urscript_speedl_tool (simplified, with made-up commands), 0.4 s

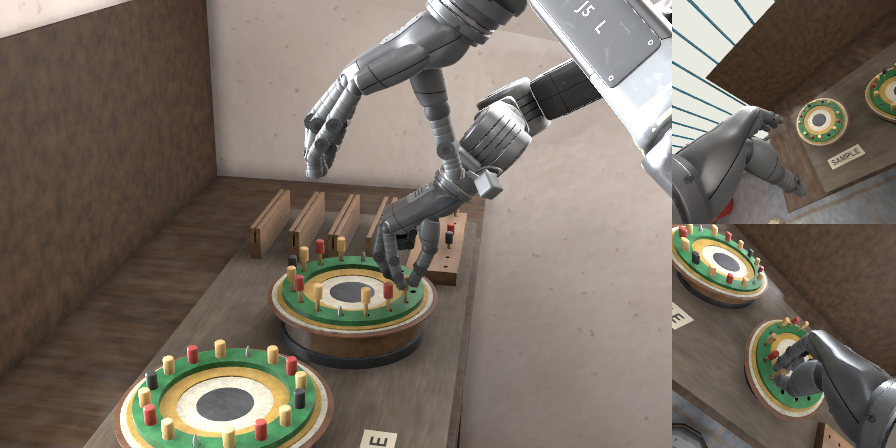R 94 495 995, -3 100 0, -100 -3 4, 4, tips 15 36 125, 24 53 126, 6 58 126, -10 41 61, -21 40 55. L 45 226 681, 0 100 0, 98 0 -21, 96, tips 15 12 123, 21 -106 124, 4 -106 125, -13 -107 122, -28 -104 102. Base. Camera 620, 0 39 92, 100 0 0

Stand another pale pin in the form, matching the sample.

right: speedl(in_tool([0.000, 0.001, 0.006, 0.00, 0.00, 0.00]), a=5)
right: rq_move(240)
right: set_thumb([-0.001, -0.019, 0.004])
right: set_index([0.002, 0.011, 0.002])
right: set_middle([0.000, 0.013, 0.003])
right: set_ring([0.000, 0.000, 0.000])
right: set_little([0.000, 0.000, 0.000])
left: speedl(in_tool([0.000, 0.001, 0.000, 0.00, 0.00, 0.00]), a=5)
left: rq_move(0)
left: set_thumb([0.000, 0.000, 0.000])
left: set_index([0.000, 0.000, 0.000])
left: set_middle([0.000, 0.000, 0.000])
left: set_ring([0.000, 0.000, 0.000])
left: set_little([0.000, 0.000, 0.000])
set_base([0.000, 0.000, 0.000])
